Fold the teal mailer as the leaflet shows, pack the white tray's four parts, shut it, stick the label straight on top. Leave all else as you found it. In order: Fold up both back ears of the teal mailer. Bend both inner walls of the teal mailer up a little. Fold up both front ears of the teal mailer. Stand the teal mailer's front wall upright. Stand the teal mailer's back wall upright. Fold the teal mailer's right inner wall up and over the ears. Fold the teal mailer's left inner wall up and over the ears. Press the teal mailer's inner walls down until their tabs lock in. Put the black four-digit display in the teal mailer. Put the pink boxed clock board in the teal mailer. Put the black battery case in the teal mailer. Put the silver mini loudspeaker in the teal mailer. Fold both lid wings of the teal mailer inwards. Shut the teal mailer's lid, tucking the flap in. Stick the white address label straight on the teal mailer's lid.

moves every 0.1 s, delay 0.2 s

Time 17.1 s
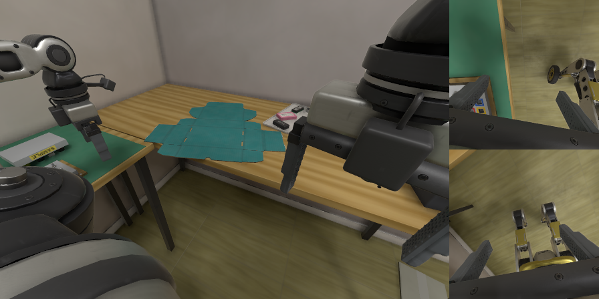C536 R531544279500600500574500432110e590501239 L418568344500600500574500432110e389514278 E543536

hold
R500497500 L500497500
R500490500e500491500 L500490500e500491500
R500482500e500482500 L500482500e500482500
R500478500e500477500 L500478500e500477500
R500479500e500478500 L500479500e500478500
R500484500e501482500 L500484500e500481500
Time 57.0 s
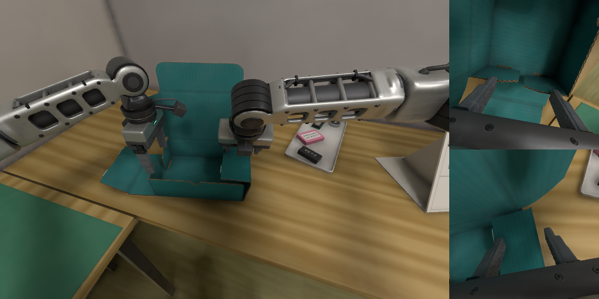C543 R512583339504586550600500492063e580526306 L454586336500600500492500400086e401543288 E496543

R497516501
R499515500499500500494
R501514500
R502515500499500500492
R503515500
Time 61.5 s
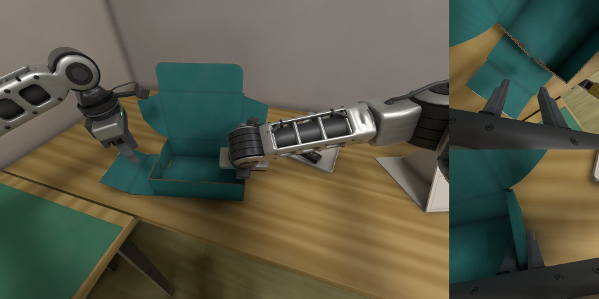C543 R513601340506585552600497492010e579535307 L438581334513598511554502416044e384543272 E496543

L453516518504454488500
L456524520503459490500
L464531519502466492500
L481537513501480495500
L497536506
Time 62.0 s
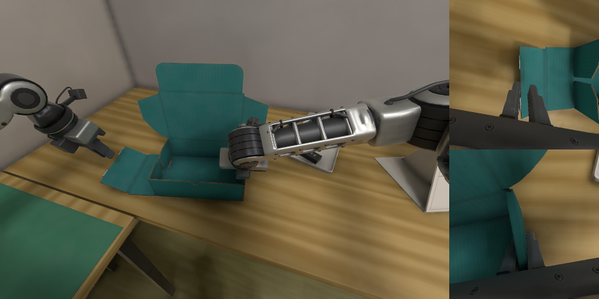C543 R513601340506585552600497492010e579535307 L416590341517594530598489481014e377546259 E496543

L503525502
L503511501
L507496501
L514485501
L520475501e502492509
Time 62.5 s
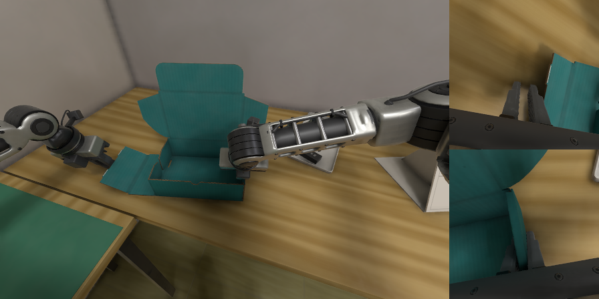C543 R513601340507585552600497492010e579535307 L414601343516593533599486493014e378549259 E496543

L525471501500500500500e503491511
L528469501
L531471501
L533474502
L535477502500500500508
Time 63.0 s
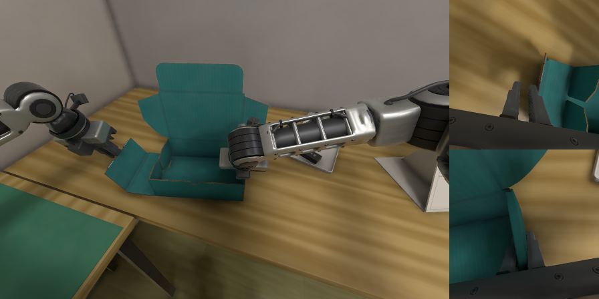C543 R513601340507585552600497492010e579535307 L426587342516593533599486493014e380546265 E496543

L534482502
L532488502499500500519
L530494502
L529499501500500499512
L525503501
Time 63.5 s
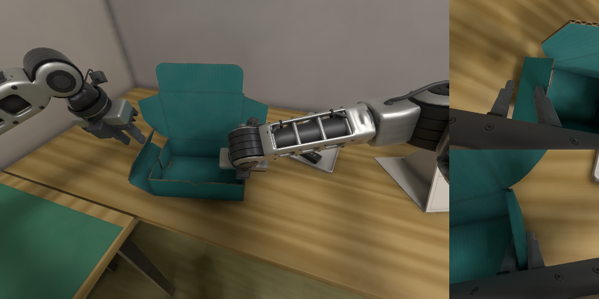C543 R513601340507585552600497492010e579535307 L444576342515593533599487493034e388545276 E496543

L521507502500500501512
L516511506503500505500
L512514509508499508506e509501509
L506517507510499508500
L502518504510500507500
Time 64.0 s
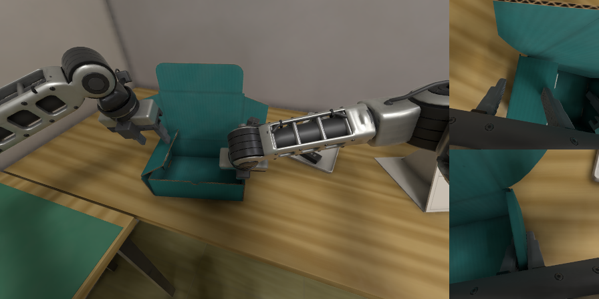C543 R513601340507585552600497492010e579535307 L455578343511592537599491492064e394546282 E496543

L500518503509500504500
L501517502508500501482
L502515502505500500500
L504515501501500500486
L503516501
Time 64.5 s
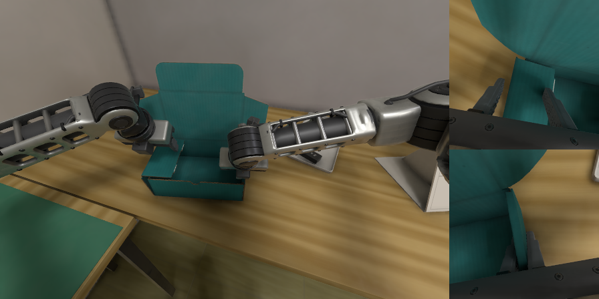C543 R513601340507585552600497492010e579535307 L457585344504585553600500493046e393550280 E496543

L501516501499500500493
L498515501
L498516501499500500491
L496517502
L498521501
